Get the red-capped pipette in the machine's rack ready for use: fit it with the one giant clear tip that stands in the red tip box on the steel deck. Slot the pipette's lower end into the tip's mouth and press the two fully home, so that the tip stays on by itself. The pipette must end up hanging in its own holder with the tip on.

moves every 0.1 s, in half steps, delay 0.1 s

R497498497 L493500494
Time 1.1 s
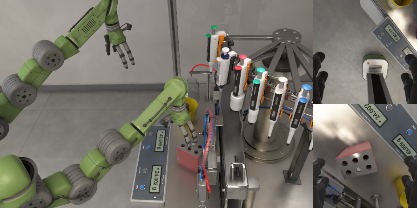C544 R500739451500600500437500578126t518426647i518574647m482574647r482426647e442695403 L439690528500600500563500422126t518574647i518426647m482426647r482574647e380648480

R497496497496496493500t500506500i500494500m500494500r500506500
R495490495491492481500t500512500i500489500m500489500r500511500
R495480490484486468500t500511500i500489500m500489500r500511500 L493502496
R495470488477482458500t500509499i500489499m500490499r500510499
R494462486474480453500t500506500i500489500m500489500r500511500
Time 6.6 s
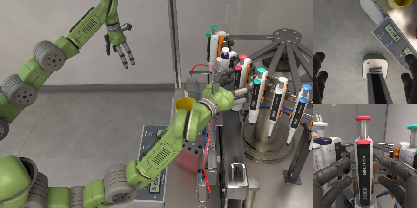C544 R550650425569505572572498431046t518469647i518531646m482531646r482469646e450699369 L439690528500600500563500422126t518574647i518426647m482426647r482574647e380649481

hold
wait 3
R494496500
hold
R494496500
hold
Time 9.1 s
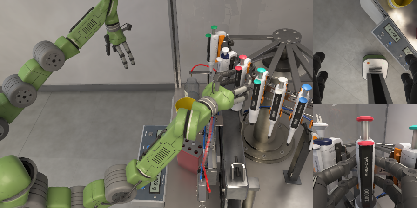C544 R550650425569505572572498431022t518482646i518520647m482519646r482482646e450699369 L439690528500600500563500422126t518574647i518426647m482426647r482574647e381649481

Ri500465481
R494492498i500466482m500466482
R496488499t500524488
R496482499
R494480500
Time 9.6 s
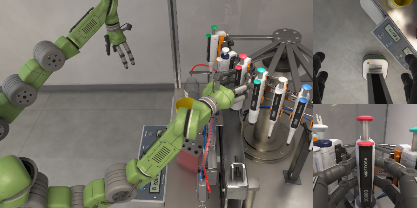C544 R550648426569505572572498431020t518483646i518519646m482518646r482483645e450697369 L439690528500600500563500422126t518574647i518426647m482426647r482574647e380649481

R494482500
R494488500
R496492499
hold
hold
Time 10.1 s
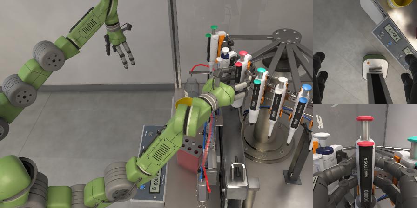C544 R550646426569505572572498431020t518483646i518519646m482518646r482483645e451696369 L439690528500600500563500422126t518574647i518426647m482426647r482574647e380649481

hold
R488496492
R479496486
R473494478
R466494472
R452492463
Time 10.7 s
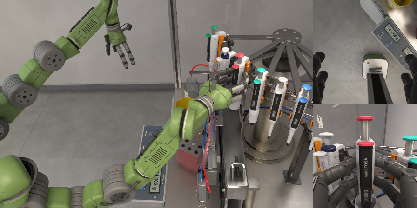C544 R545645421569505572572498431020t518483646i518519646m482518646r482483645e449698367 L439690528500600500563500422126t518574647i518426647m482426647r482574647e380649481

R438492462
R421492477500502500500
R408494501500504500500
R398500523500504500500e457540521
R393506538500504500500
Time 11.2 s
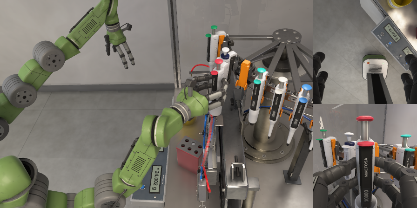C544 R526645418571504570570499429020t518483646i518519646m482518646r482483645e439706366 L439690527500600500563500422126t518574647i518426647m482426647r482574647e381649481

R399522546500506500500
R409540551500506500500e450562538
R424560553500506500500e452574538 Le500498500
R442576556500504500500
R457586556500504500500
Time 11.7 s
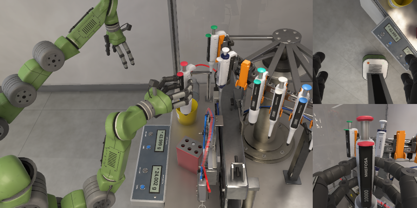C544 R505657431575503566566499425020t518483646i518519646m482518646r482483645e425723374 L438690528500600500563500422126t518574647i518426647m482426647r482574647e380648481

R465590557500504500500
R470592556502504501500
R470594554502504501500
R473596551500504500500
R477596545
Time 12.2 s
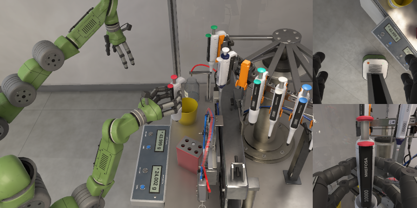C544 R498681445578503563563499422020t518483646i518519646m482518646r482483645e410739376 L438690528500600500563500422126t518574647i518426647m482426647r482574647e380648481

R480600542501502498500
R483602539
R488602534500502500500
R494598529
R495590524
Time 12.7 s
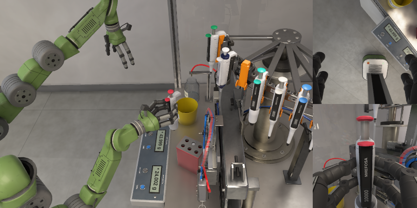C544 R494707455579503561561499421020t518483646i518519646m482518646r482483645e400751372 L438690528500600500563500422126t518574647i518426647m482426647r482574647e380648481

R497578518
R499558512
R498540508
R497518503
R498506499
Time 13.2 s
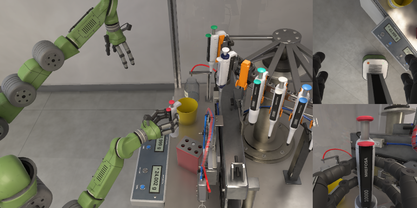C544 R494722458579503561561499421020t518483646i518519646m482518646r482483645e397755370 L438690528500600500563500422126t518574647i518426647m482426647r482574647e380648481

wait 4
R501498498
hold
hold
Rr500532483
hold
R501498496
R523502494
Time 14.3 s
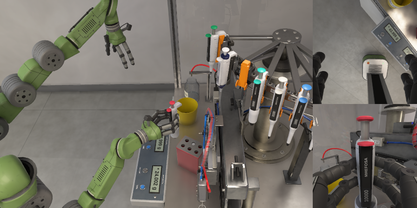C544 R495722458579503561561499421020t518483646i518519646m482518646r482483645e397755370 L438690528500600500563500422126t518574647i518426647m482426647r482574647e380648481

R546504492501502498500
R563506491
R567508490
R561508490
R548506491
